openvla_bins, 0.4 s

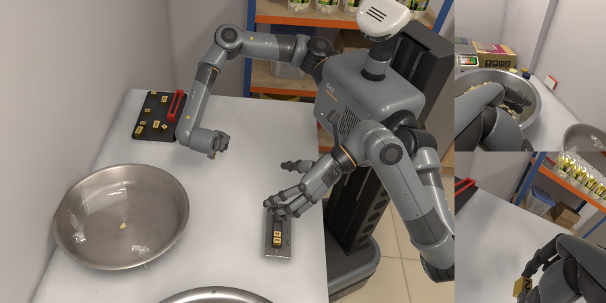R -46 4 1379, -7 59 80, 47 -69 55, 6, tips 17 30 124, 25 62 125, 6 45 63, -14 43 57. L 116 76 876, -73 20 66, 35 -72 60, 96, tips 17 13 122, 29 -106 123, 6 -107 125, -18 -107 121. Base. Camera 1109, 1 -68 -73

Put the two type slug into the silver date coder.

159 153 105 130 166 170 0 128 128 128 128 128 128 128 128 128 128 128 128 128 128 128 128 128 128 255 128 128 128 128 128 128 128 128 128 128 128 128 128 128 128
